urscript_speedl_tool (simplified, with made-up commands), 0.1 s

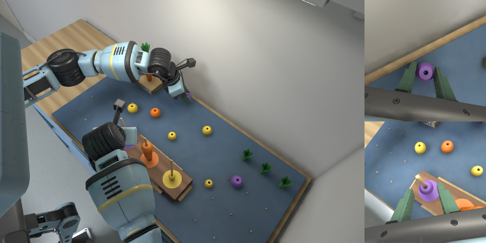R -165 647 379, -2 81 59, 100 1 2, 44. L 39 728 589, 47 88 7, 15 -1 -99, 33. Base. Camera 774, 2 84 55, 100 -3 0

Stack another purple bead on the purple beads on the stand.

right: speedl(in_tool([0.010, 0.011, -0.202, 0.21, -0.14, -0.38]), a=5)
right: rq_move(152)
left: speedl(in_tool([-0.005, 0.057, -0.154, 0.00, 0.00, 0.00]), a=5)
left: rq_move(182)
set_base([0.000, 0.000, 0.00])
